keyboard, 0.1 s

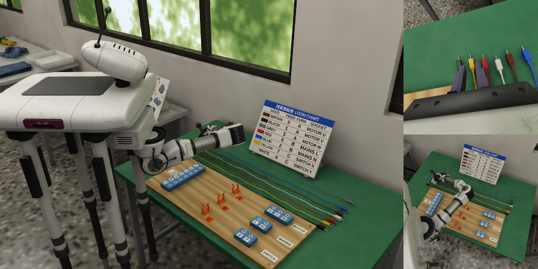R -96 1029 1738, -48 71 52, 73 -1 68, 21. Base. Camera 1080, -2 48 88, 100 5 0

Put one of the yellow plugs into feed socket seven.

> a3 f8 w4
